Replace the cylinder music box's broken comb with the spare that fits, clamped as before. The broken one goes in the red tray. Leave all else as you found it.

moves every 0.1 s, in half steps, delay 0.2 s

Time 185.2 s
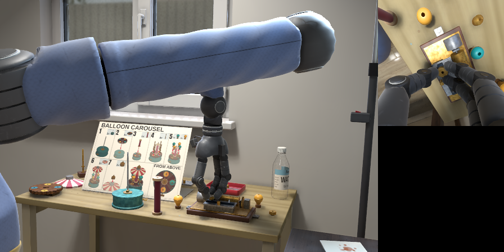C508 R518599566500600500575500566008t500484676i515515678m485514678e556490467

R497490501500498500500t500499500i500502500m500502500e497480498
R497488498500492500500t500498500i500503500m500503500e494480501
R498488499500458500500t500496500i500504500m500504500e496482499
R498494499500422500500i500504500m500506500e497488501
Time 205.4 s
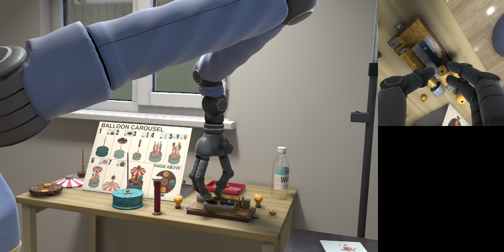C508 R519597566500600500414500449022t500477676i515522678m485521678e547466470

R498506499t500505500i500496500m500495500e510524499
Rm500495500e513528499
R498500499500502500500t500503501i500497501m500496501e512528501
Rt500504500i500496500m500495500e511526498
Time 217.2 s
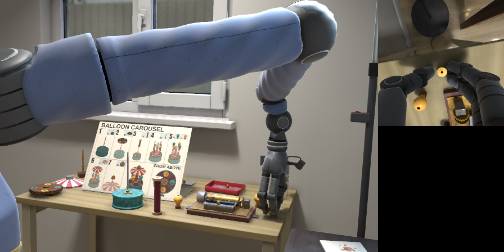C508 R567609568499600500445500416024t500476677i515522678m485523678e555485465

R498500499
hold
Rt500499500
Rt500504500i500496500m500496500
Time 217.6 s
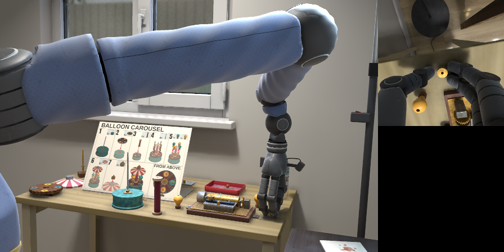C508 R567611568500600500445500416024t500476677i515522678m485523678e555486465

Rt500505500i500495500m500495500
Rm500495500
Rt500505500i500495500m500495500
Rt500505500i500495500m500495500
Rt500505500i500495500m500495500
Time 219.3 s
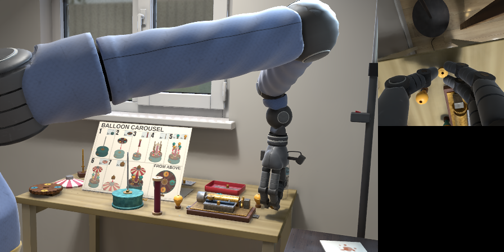C508 R567605568500600500445500416009t500483676i515514677m485516678e555484464

hold
R497474498500498500500
R497454498500490500500
R496446499501474498500
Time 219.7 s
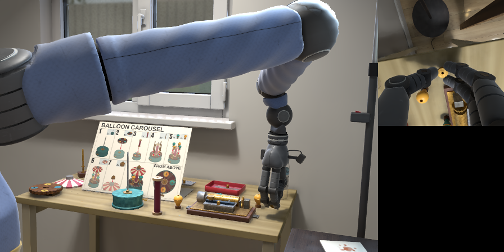C508 R567604568499600500445500416009t500483676i515514677m485516678e555484464

R491450499498456499500
R478452497498442499500e488464504
R461458493500436500500e490464493
R449466490500432500500e491468492
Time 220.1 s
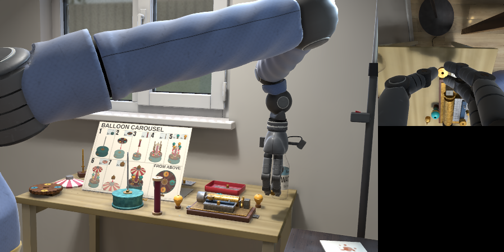C508 R566595568500600500462500407009t500483676i515514677m485516678e554478462

R443478488500432500500
R437488489500434500500
R436494488498432499500
R437496489498432499500
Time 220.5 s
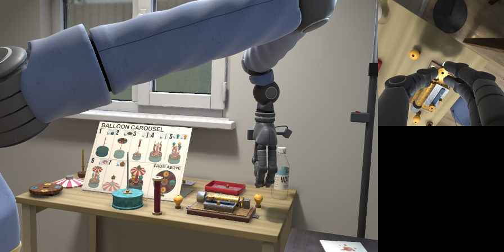C508 R555588565500600500519500402009t500483676i515514677m485516678e552470460

R436494488500432500500
R438496487502436501500e501498496
R443498488500440500500e507514497
R453498490500450500500
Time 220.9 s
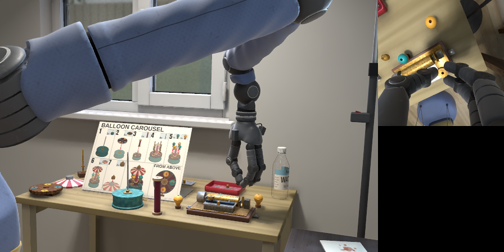C508 R541587563501600500566500425009t500483676i515514677m485516678e551466460

R465498495499464502500
R481496497499480502500
R491496499
hold
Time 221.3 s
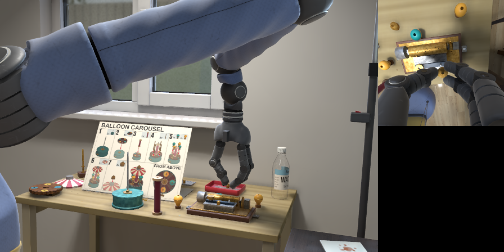C508 R532588562500600500587500451009t500483676i515514677m485516678e551467459

hold
R498512499
R497526501
R497532501
R497528501
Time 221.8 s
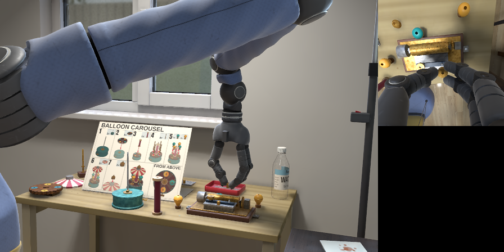C508 R532589562500600500588500452009t500483676i515514677m485516678e551467460

R498524499
R498516499
R498510499
R498506499
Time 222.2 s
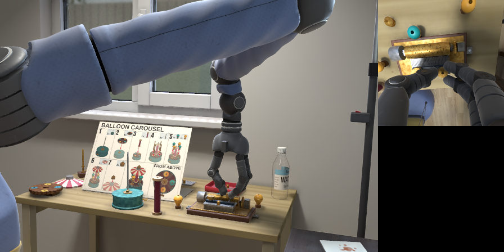C508 R532596562500600500588500452009t500483676i515514677m485516678e552471462

hold
hold
hold
R498498499501540498500e503508499
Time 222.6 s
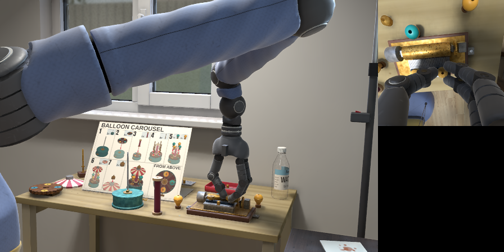C508 R532598562500600500588500452009t500483676i515514677m485516678e552472462

R500498500500580500500
R500496500500594500500
R500496500500594500500e508522498
R500496500500592500500
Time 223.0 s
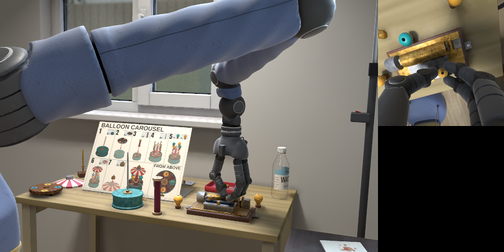C508 R532598562500600500570500428009t500483676i515514677m485516678e553474461

R501498498500592500500e506518499
R501498498500594500500
R499496497499594502500
R499496497499594502500e507524500
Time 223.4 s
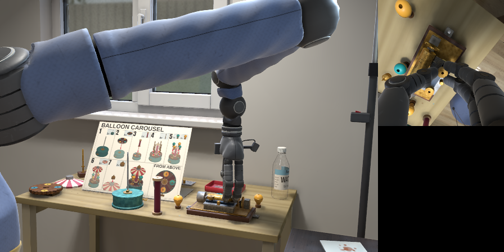C508 R532598562500600500505500400009t500483676i515514677m485516678e554478461

R499496497500594500500
R499496497500594500500e504518501
R499496497499592502500
R499496497499592502500
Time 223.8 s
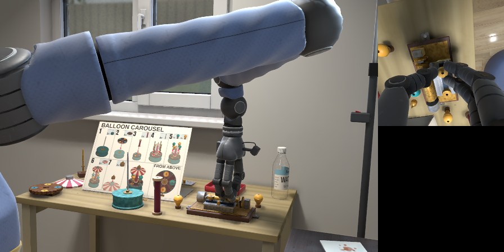C508 R533598562500600500437500422009t500483676i515514677m485516678e556482460

R499496497500594500500e504514498
R498496496500594500500
R497496498499592502500
R497496498499594502500e503518502
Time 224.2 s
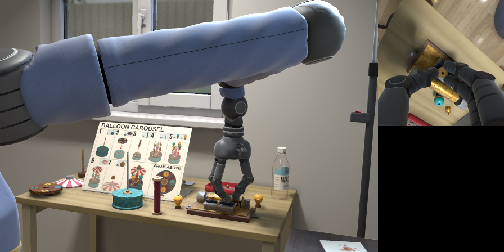C508 R533598561500600500401500483009t500484676i515514677m485516678e557485459

R497496498500594500500
R497496498500592500500
R497496498499592502500e503514499
R497498498499594502500
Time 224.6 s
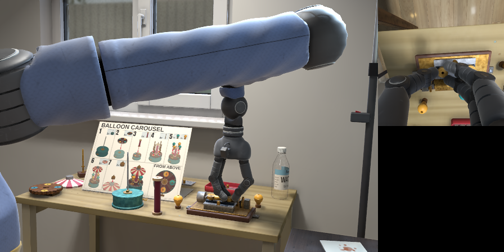C508 R533598561500600500415500552009t500484676i515514677m485516678e558489458

R496496499500594500500
R497496501500592500500e503514499
R497496501500588500500e499504504
R497496501500586500500e497484501
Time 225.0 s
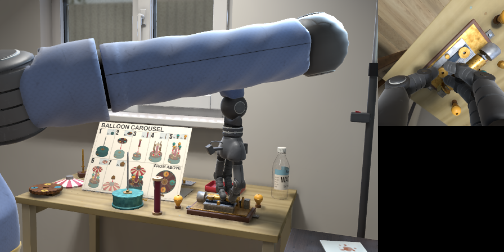C508 R532598561500600500470500595009t500484676i515514677m485516678e559492458

R497498501499584502500
R497498501499586502500e501506503
R497498501500592500500
R497496501500586500500
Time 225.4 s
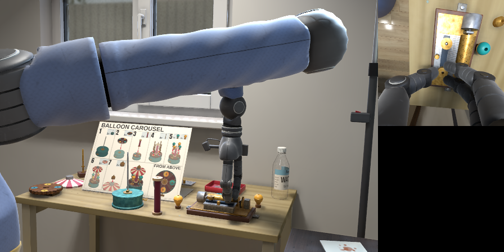C508 R532598561500600500535501594009t500484676i515514677m485515678e558490458

R498498499500554500500e502508497
hold
hold
hold
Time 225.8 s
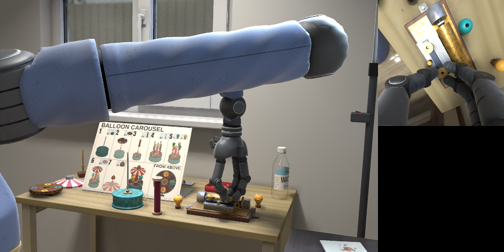C508 R532598561499600500581501559008t500484676i515514677m485515677e559492458

Rt500506498i500497499m500495499
Rt500502500i500499500m500498500e497490505
R498494499t500499500i500501500m500501500e495480504
R498490499501492498500t500498500i500502500m500502500e496478499
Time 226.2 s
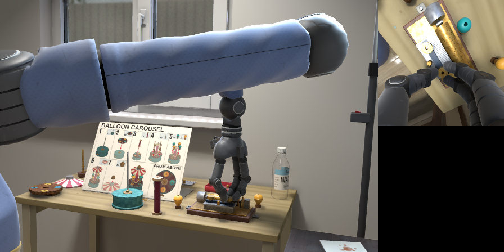C508 R532598561499600500581501558009t500483676i515514677m485515678e559492458

R499490497501460498500t500497499i500504499m500503499e497482498
R499492497500426500500t500497500i500504500m500504500e497488501
R498496499500410500500t500497500m500503500e498492503
R500496500501406498500i500503500
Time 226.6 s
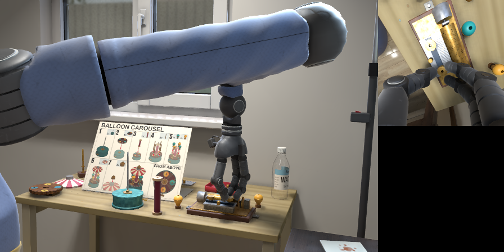C508 R532597561500600500567500574014t500481676i515517677m485518677e558487458

R500496500501406498500t500498500i500502500m500502500e496488502
R499498497500406500500i500502501
R500496500501408498500
R500496500501408498500e495484504
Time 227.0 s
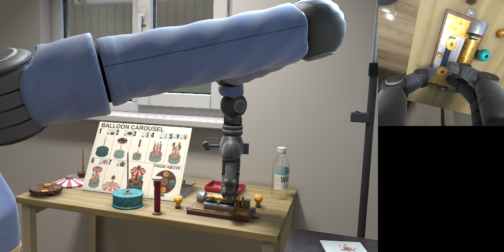C508 R532597561499600500501500600020t500478677i515520677m485520678e557484458

R500496500501406498500
R500496500501406498500
R499498502498406499500e494488508
R499498502498410499500
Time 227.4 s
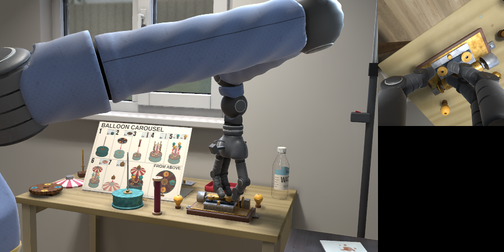C508 R533597561500600500435500576021t500477677i515521678m485521678e556480459

R499496502501414498500
R497496501501412498500
R497496501501408498500
R496496502501408498500
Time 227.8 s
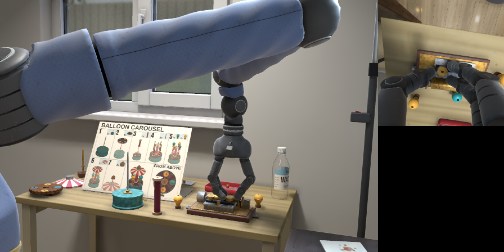C508 R533597561500600500401500517021t500477677i515521678m485521678e555477460

R497496501500408500500
R497496501500406500500e493484507
R497498501501406498500
R497496501501406498500e491482506
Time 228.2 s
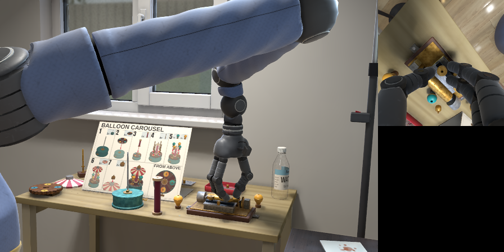C508 R533597562500600499414499448021t500477677i515521678m485521678e554475461

R497496501501406498500
R496496499501408498500
R496496499500406500500e491480506
R496498499500406500500
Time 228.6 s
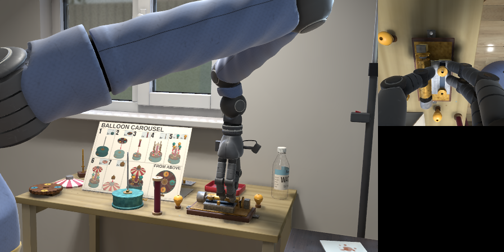C508 R533597562500600500470500405021t500477677i515521678m485521678e552470462

R496496499501404498500
R496496499501402498500e489480505
R497496498501402498500
R497496498501402498500
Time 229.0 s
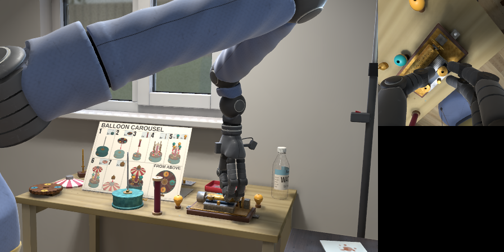C508 R532597562500600500542500409021t500477677i515521678m485521678e549466463

R495496497500402500500e487478508
R498496496500400500500
R498496499501402498500
R498498496501402498500e485478512
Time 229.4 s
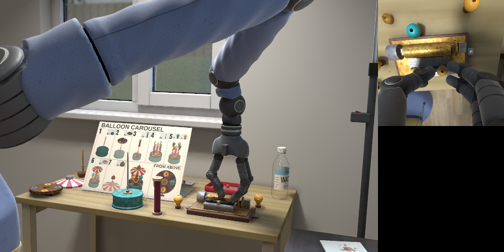C508 R532597562500600500593500462021t500477677i515521678m485521678e546460465

R498498496500416500500t500501499i500499499
R497502498500454500500t500504499i500496499m500498500e501504506
R498508499t500505500i500495500m500496500e514524497
Re515526496
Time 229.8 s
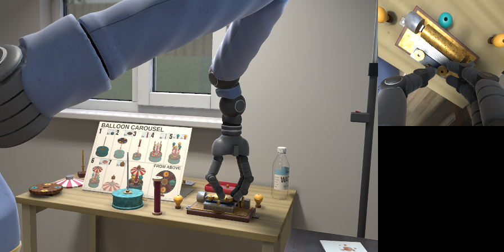C508 R532597561500600500597500524021t500477676i515521678m485521678e543454466

Rt500500501i500496501m500496501e512524496
R498496499t500498500i500495500m500496500
R498498499500502500500i500494500m500495500
Ri500499499m500494500
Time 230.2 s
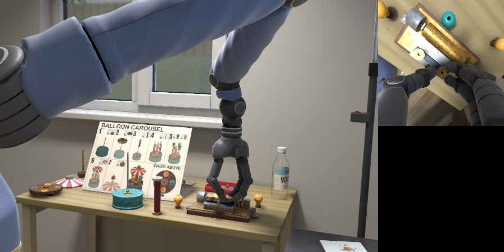C508 R532599561500600500596500529014t500480677i515517678m485518678e545458465

R497498501500514500500
R497498501500550500500t500502499i500496498m500499499
R497498501500584500500t500506498i500493498m500497498
R497496501500596500500t500509498i500491498m500494497e514528497
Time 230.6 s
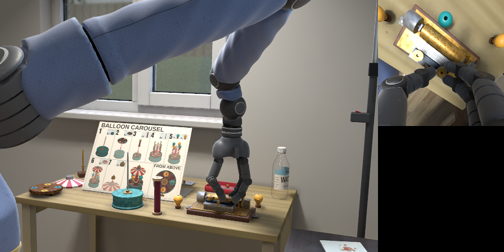C508 R532599561500600500598500519013t500479676i515515678m485514679e546459465

R497496501500594500500t500508497i500492498m500493497
R497496501499594502500
R499496502499594502500t500508497i500492497m500493497e512528501
R499496502500594500500
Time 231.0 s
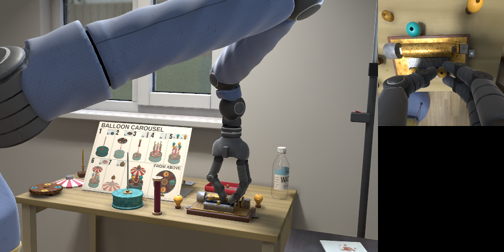C508 R532599562500600500587500450009t500481676i515512678m485514678e549464463

R499496502500594500500e510524499
R499496502500594500500
R499496502500594500500
R500496500500594500500e508524498
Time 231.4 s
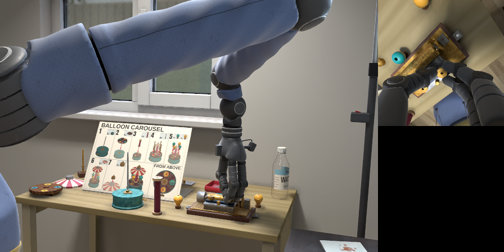C508 R532599562500600500532500405009t500482676i515512678m485514678e551469462

R500496500500594500500
R500496500499594502500e508522498
R500496500499594502500
R500496500500594500500
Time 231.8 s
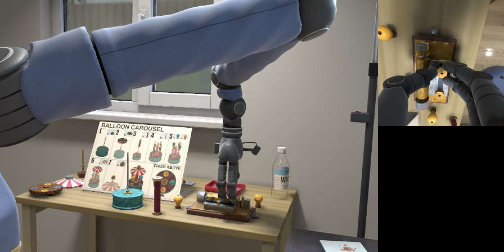C508 R533599562501600500469500405009t500482676i515512678m485514678e553474462

R500496500500594500500e508522496
R501496498500592500500
R499496497500594500500e506520499
R499496497500594500500
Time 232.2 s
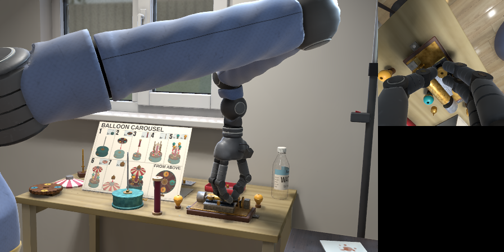C508 R533599561500600500410500457009t500482676i515512678m485514678e555478461

R499496497500594500500e506520499
R499496497500594500500
R499496497500594500500e506516494
R499496497499594502500
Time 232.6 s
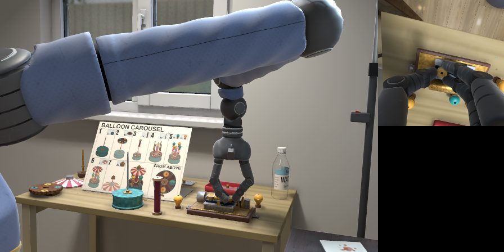C508 R533599561500600500402500518009t500482676i515512678m485514678e556482460

R499496497499594502500
R497496498500594500500e505518496
R497496498500594500500
R497496498500594500500t500507498i500491496m500494498e504514498
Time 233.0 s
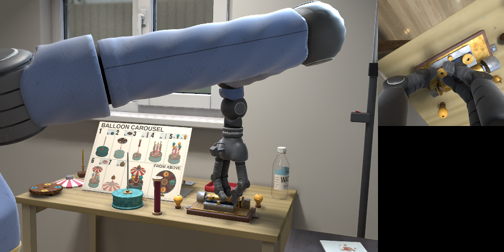C508 R532599561499600500446500584009t500482676i515512678m485514678e557486459

R497496498500594500500
R497496498499592502500
R497496498499594502500e504514498
R497496498500594500500
